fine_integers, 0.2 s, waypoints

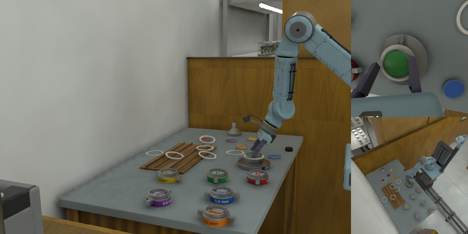R 523 14 65, 52 16 -84, 29 -96 0, 62. Base. Camera 182 1540 505, 40 -90 -19, -91 -40 -2
52254,1410,6505,-29024,-4362,-8595,6244,0,0,0

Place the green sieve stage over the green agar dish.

52325,1325,7556,-29032,-4363,-8590,7200,1,9,0
